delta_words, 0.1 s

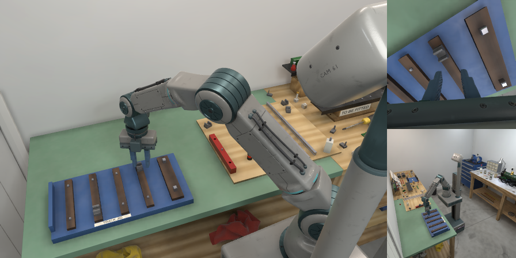R -184 758 759, -1 99 -11, 100 0 -9, 33. Camera 846, -1 63 78, 100 1 0

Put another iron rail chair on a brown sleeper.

R right 33 down 1 away 41 tipaway 1 cw 6
